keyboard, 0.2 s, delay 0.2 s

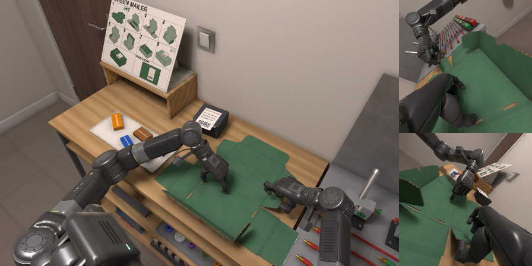R 250 819 467, -18 96 20, -66 -27 70, 25, tips 18 19 106, 16 75 108, 6 43 74, -10 41 66, -22 39 60. L 53 849 547, 1 100 1, -82 0 57, 43, tips 16 -8 124, 14 -88 125, 6 -44 73, -10 -41 65, -21 -39 59. Base. Camera 1686, 0 73 69, 100 0 0

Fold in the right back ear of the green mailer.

R> d9 f8 s9 k2 l1 x3 L> z5 B 0 0 0.1
